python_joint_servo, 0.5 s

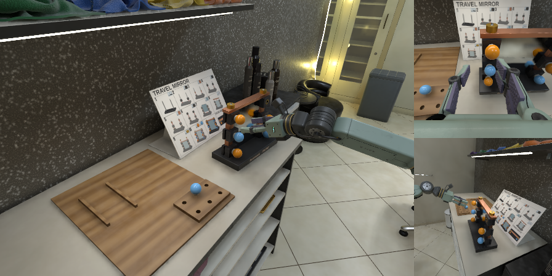R joints 97 93 -76 109 -115 42 35, 784 -355 204, 90 -16 -40, -17 -98 0, 54. Torso joints 619. Base. Camera 445 393 625, 50 -71 -50, -81 -58 1
arm.servo_j([1.702, 1.626, -1.333, 1.907, -2.000, 0.736, 0.604])
arm.gripper.move(0.054)
torso.move(0.619)
base.move(0.000, 0.000, 0.000)

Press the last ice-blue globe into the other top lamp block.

arm.servo_j([1.554, 1.835, -1.343, 1.863, -1.733, 1.076, 0.668])
torso.move(0.618)
